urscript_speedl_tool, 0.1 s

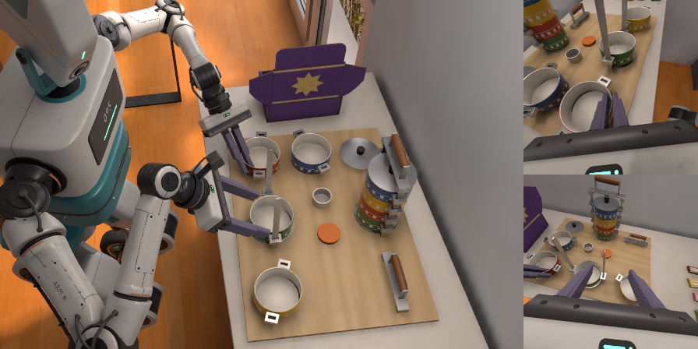R 11 955 585, 68 71 18, 24 1 -97, 84. L -16 1138 840, 41 71 -58, -82 0 -57, 9. Base. Camera 1176, 2 81 58, 100 -2 0

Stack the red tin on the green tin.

speedl(in_tool([-0.124, 0.132, 0.102, 0.31, 0.04, -0.42]), a=5) # right
rq_move(8) # right
speedl(in_tool([0.000, 0.000, 0.000, 0.00, 0.00, 0.00]), a=5) # left
rq_move(255) # left
set_base([0.000, 0.000, 0.00])
